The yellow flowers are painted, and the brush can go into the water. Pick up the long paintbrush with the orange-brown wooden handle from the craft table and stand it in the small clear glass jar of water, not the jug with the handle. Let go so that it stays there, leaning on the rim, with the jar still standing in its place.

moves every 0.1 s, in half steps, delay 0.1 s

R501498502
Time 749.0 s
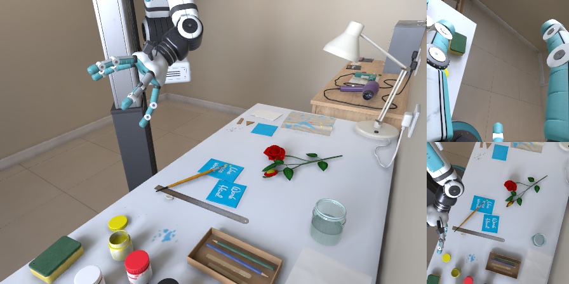C528 R439553411429550451448511585158t500410647i585472647m553573647r447573647l415472647e458447506

Ri502499499l498499499
Ri510497495l490497495
Ri519494489l481494489
Ri518494489l482494489
Ri516495489l484495489
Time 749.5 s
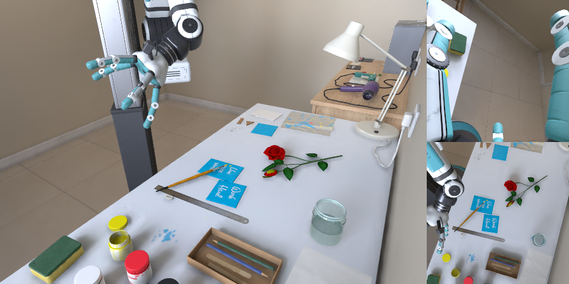C528 R439553411429550450448511585158t500410647i598468640m553573647r447573647l402468640e458447506

Ri511496491l489496491
Ri507498494l493498494
hold
hold
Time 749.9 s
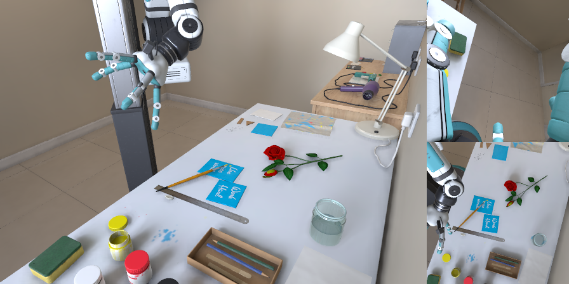C528 R439553411429550450448511585158t500410647i612464630m553573647r447573647l388464630e458447506

R501502502499502498500t500504500m498497500r502497500
R503508503496504495500t500507500m496494500r504494500
R506514507495508489500t500510500m494492500r506492500
R509518508493514483500t500510500m494492500r506492500
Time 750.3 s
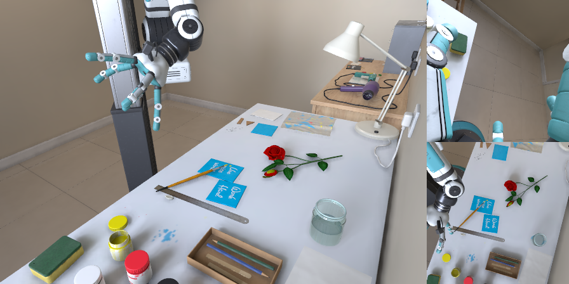C528 R440555411429551451450513586152t500416647i612464629m549568647r451568647l388464629e458447505

R510522507490518480500t500508500m494492500r506492500
R511526509489522476500t500506500m494492500r506492500
R511526509488524474500t500505500m494491500r506491500
R511524509488524474500t500506500m494491500r506491500
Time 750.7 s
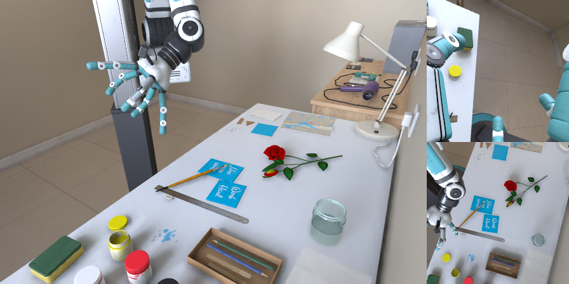C528 R442561413432560458469528591125t500427647i612464629m541556647r459556647l388464629e459448503

R509524508486526475500t500507500m494491500r506491500
R509522508486526475500t500508500m493491500r507491500
R509522508487526477500t500508500m493491500r507491500
R509522508489528476500t500508500m493491500r507491500
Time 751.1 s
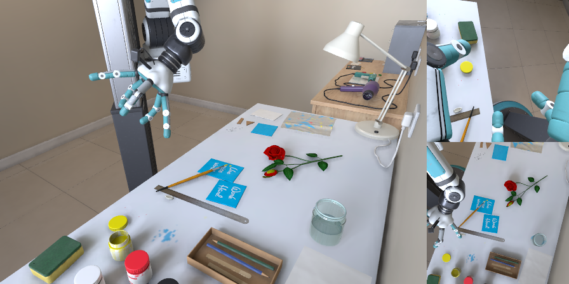C528 R444566415436569464493541591101t500437647i612464629m533545647r467545647l388464629e459449502

R508522506489528476500t500508500m493491500r507491500
R506520505487528479500t500508499m493491496r507491496
R506520507487530479500t500508499m493490492r507491492
R506520507489530478500t500509500m494491490r506491490
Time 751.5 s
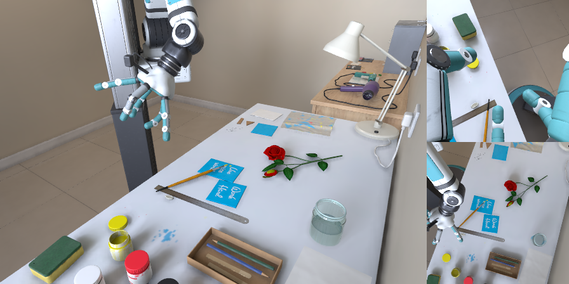C528 R446572416442576471521548585074t500447646i612464629m524533643r476534643l388464629e459450499

R506520507490530480500t500510499m494492490r506491490
R506520505488530481500t500511495m497496494r503496494
R506520505488530481500t500511491m498497496r502497496
R506520507491530482500t500511488m499498498r501498498
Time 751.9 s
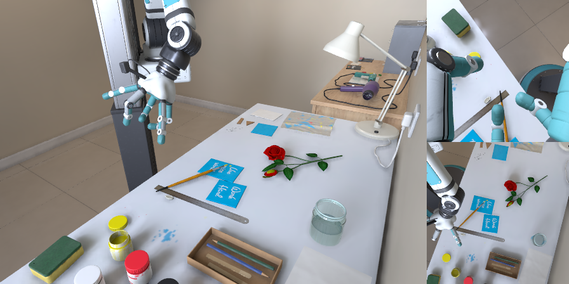C528 R447576417447581477543550575054t500459643i612464629m519526634r481526634l388464629e459450498

R506520507491530482500t500506493
R506520505491532482500t500503496r501499500
R506520505491532482500t500502498
R504520505491532484500t500503499
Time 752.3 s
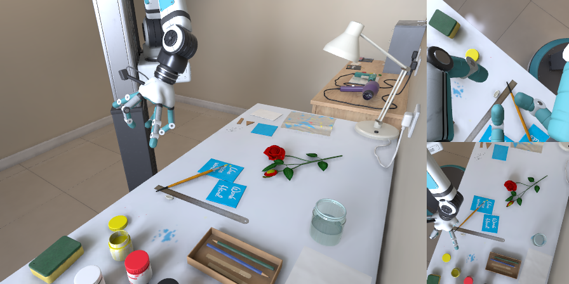C528 R449581418454587483568547556046t500468633i612464629m518525632r482524633l388464629e458452495

R504520505491534484500t500501501i499500501m498498499r502498499l501500501
R506520505491534484500t500499500i501500500m499500500r500500499l499500500
R506520505491534484500t500500499m499499500r501499500
R504522507493534483500t500503498i497501503m499498499r502498499l503501503
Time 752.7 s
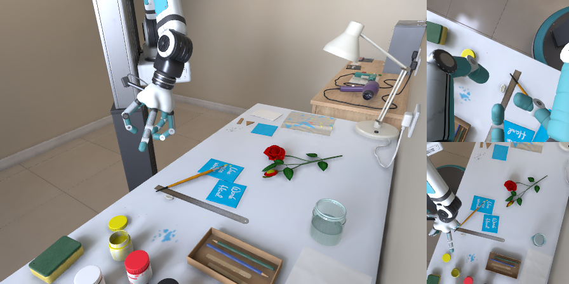C528 R450586419461591488585541533044t500469633i613463629m517524632r483524632l387463629e457453492

R504522507494534485500t500499500i499500500m501500500r500500501l501500500
R506520505494534487500t500501499i500499500m499499499r500499499l500499500
R506520505494534487500t500500501i503499497m501501501r498502501l497499497
R504522505494534485500t500501500
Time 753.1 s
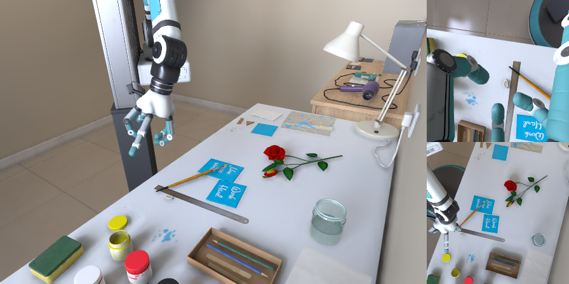C528 R451591420468595493594532508042t500470632i610464632m517523632r483523632l390464632e456455489

R504524505494534487500m501501501
R504522505494536487500
R504522505495536489500
R504524505495536489500
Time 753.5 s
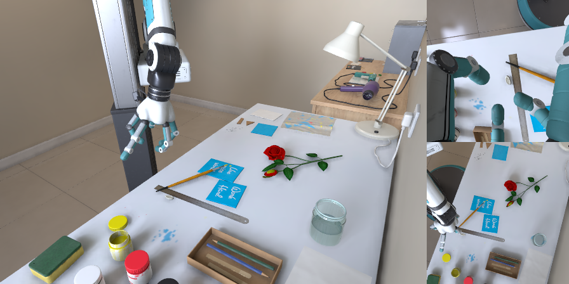C528 R452596421476597496595523481044t500470632i611464631m518524633r482524633l389464631e455457486

R504526505495536489500
R504526505497536488500
R504526505497536488500
R504526505497536490500
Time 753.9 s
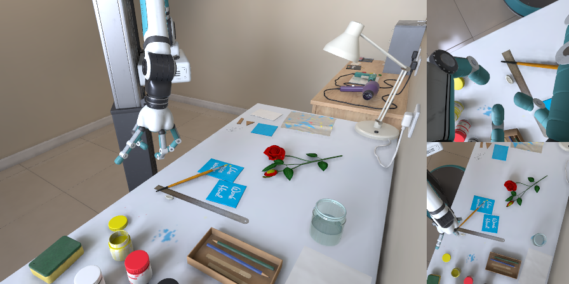C528 R453602421483599499588514455044t500470632i611464631m518524633r482524633l389464631e454459483

R502528506500536492500
R503528503499536490500
R504530505497536490500
R502532506498536492500
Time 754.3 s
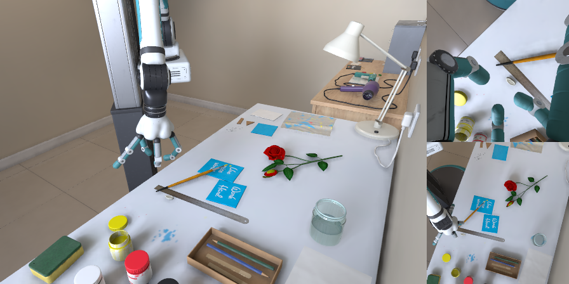C528 R454608422489599502576509435044t500470632i611464631m518524633r482524633l389464631e453462479

R502532506500534494500
R501530504500532494500
R499528504501526496500
R499524504501522498500
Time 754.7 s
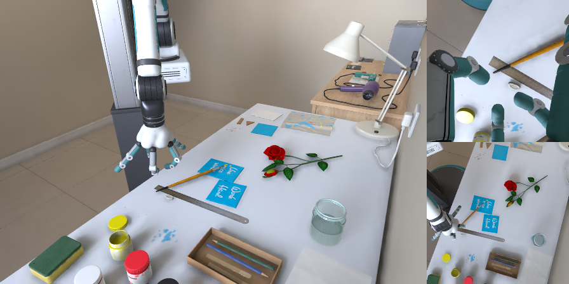C528 R454615423495600504557506418044t500470632i611464631m518524633r482524633l389464631e452466475

R501524504501514498500
R501522504501508498500
R501516504
R501506502
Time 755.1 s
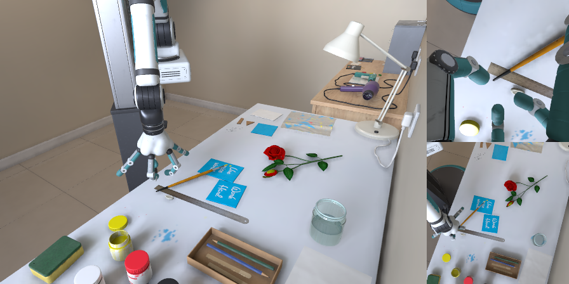C528 R454621423497600506549507413044t500470632i611464631m518524633r482524633l389464631e452470470

R501500502500500500500
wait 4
R501498504
hold
hold
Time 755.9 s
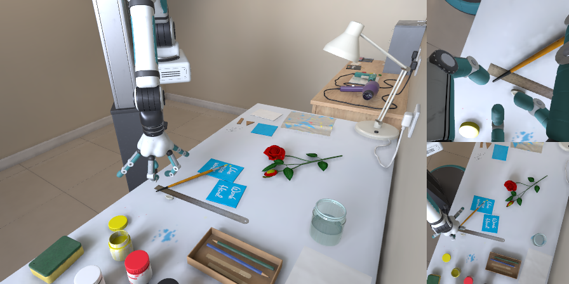C528 R454621423497600506549507413044t500470632i611464631m518524633r482524633l389464631e452470470

R502498501t500501500i501499498l499499498
R510498499t500504500m498497500r502497500
R519502494t500506500m497496500r503496500
R521518494t500505500m497496500r503496500
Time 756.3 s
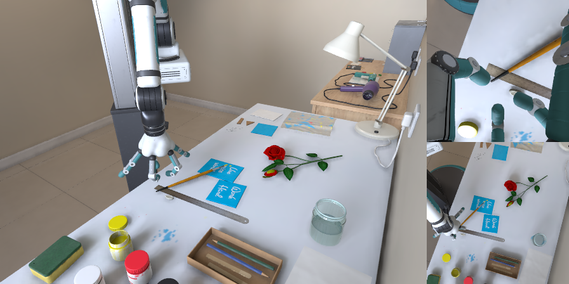C528 R456621423497600506549507413040t500473632i609464632m517523633r483523633l391464632e452470470

R520534496t500505500m497496500r503496500
R513544500500502500500t500499500i504499496m499500500r500499500l496499496
R505546503t500502499i503499497m498498499r502498499l497499497
R499540504t500501500i504499496m499499500r501499500l496499496
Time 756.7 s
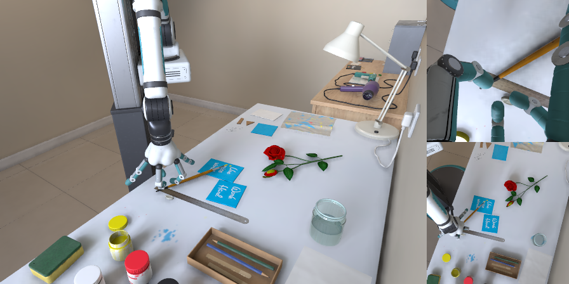C528 R459629422497600506549507413032t500476632i609464633m514519633r485520633l391464633e455476466

R499534504t500500499m500499499r501499499
R499524502t500503498i502500498m498497498r502497498l498500498
R501518502t500501501i504499496m500499500r501499500l496499496
R501508502t500500501r500499500
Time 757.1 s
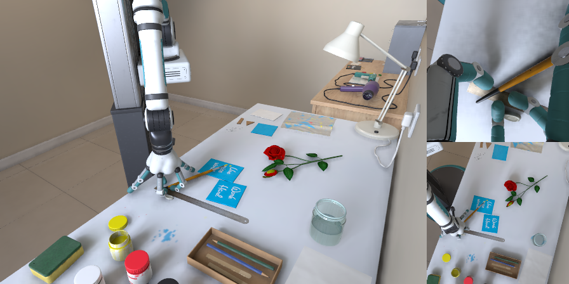C528 R459636422497600506549507413027t500479631i608465634m512517631r487518632l392465634e455481462

Rt500502499i503499498m498498499r502498499l497499498
Rt500506496i499500501m497496498r503496498l501500501
Rt500505497i495502504l505502504
Ri493502505m498498500l507502505
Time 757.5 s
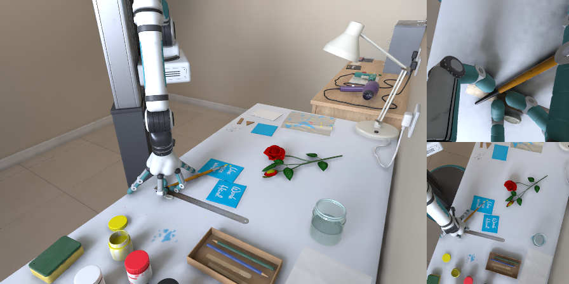C528 R459637422497600506549507413019t500483629i608465633m510514630r489514630l392465633e455482462

Rt500496504i503499497m503504504r497504504l497499497
Rt500497504i507498494m501502504r499502504l493498494
Rt500502503m499499503r501499503
hold
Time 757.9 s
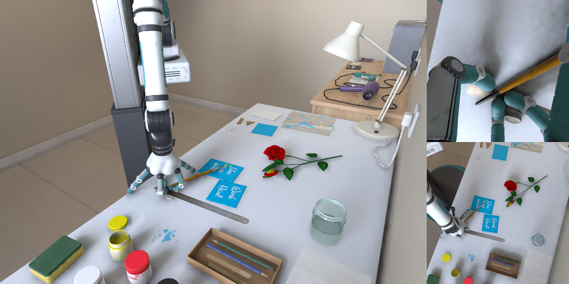C528 R459636422497600506549507413019t500481632i611464631m510513631r490514631l389464631e455482462

Rt500505500m498498502r502498502
Rt500505500m497497501r503497501
Rt500505500m497497501r503497501
Rt500505500m497497501r503497501
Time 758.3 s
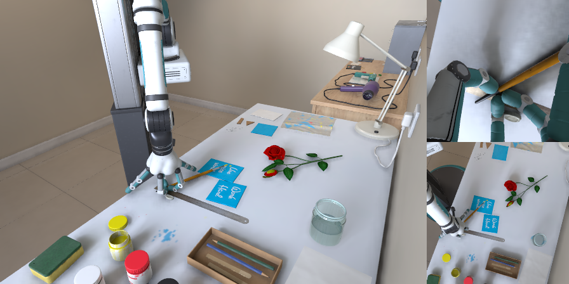C528 R459636422497600506549506413009t500488633i613463629m507510632r492510632l387463629e455482462

Rt500505500m497497501r503497501
Rt500500499m500501501r503497501
Rt500499499m500501500r504496500
Rt500504497i499500501m498498498r502499498l501500501
